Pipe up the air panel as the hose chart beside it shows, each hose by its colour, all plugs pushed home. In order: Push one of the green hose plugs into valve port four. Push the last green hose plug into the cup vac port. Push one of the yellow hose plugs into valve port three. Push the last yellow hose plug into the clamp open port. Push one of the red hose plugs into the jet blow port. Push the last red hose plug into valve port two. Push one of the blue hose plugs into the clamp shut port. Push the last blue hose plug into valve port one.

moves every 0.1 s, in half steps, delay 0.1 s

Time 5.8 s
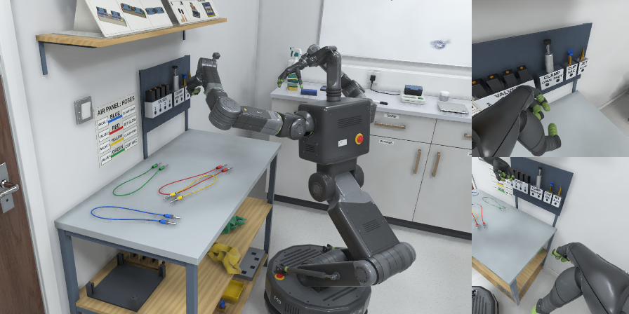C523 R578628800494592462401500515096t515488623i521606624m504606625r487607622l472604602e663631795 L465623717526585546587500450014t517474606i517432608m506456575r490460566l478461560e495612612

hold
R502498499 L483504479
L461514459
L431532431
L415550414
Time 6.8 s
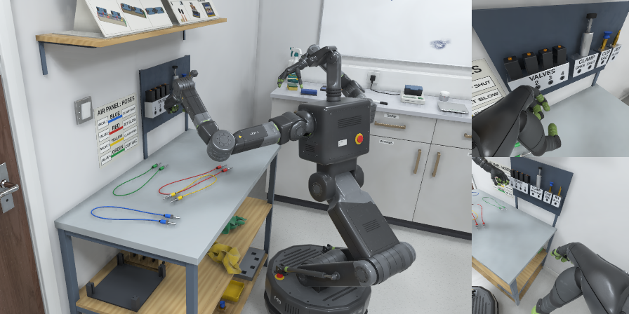C523 R578628799494592462401500515096t515488623i521606624m504606625r487607622l472604602e663631795 L439643691526584547587500451015t517474606i517432608m506456575r490460566l478461560e493651611

L428612426
L433620431
L441624439498498501500
L451626450
L462622461
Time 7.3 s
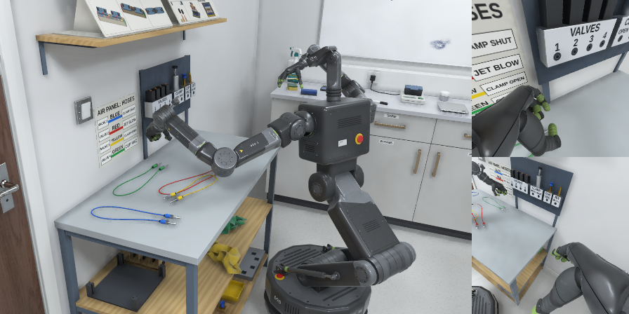C523 R578628799494592462401500515096t515488623i521606624m504606625r487607622l472604602e663631795 L423671675526584547587500451015t517474606i517432608m506456575r490460566l478461560e497665613

L477600476
L489568487
L499534496
L502512499
hold
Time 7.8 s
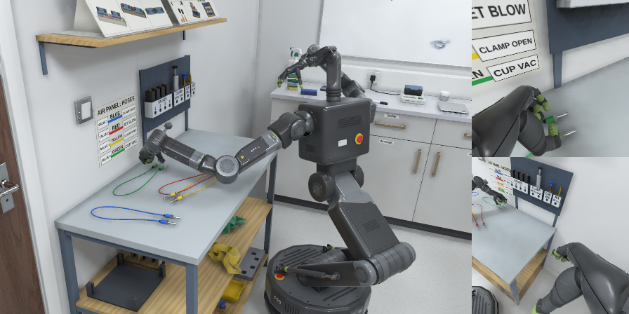C523 R578628799494592462401500515096t515488623i521606624m504606625r487607622l472604602e663631795 L419690671526585546587500452015t517474606i517432608m506456575r490460566l478461560e499671615

hold
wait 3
L502494500
hold
hold
L504496499
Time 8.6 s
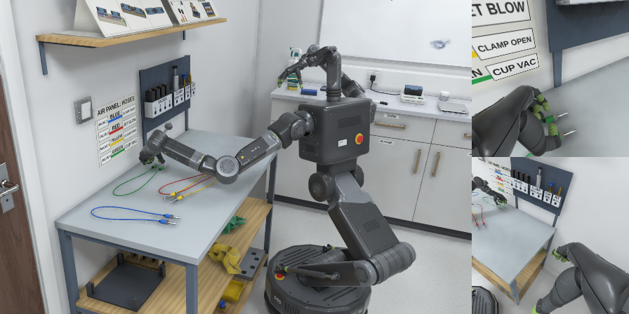C523 R578628799494592462401500515096t515488623i521606624m504606625r487607622l472604602e663631795 L419690671526585546588500452015t517474606i517432608m506456575r490460566l478461560e499671615

hold
L500498498
L489508493
L477518486500502500500
L471526482
